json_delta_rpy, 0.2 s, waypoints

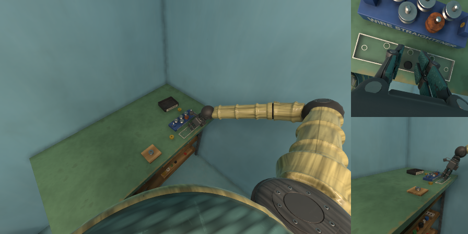R 698 -403 34, 40 16 -90, 38 -92 0, 34. Base. Camera 124 -31 844, 63 -26 -73, -37 -93 0

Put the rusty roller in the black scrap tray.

{"arm": {"position": {"x": 0.1, "y": 0.4, "z": 13.7}, "rotation": {"roll": -0.1, "pitch": -0.1, "yaw": 0.0}}}
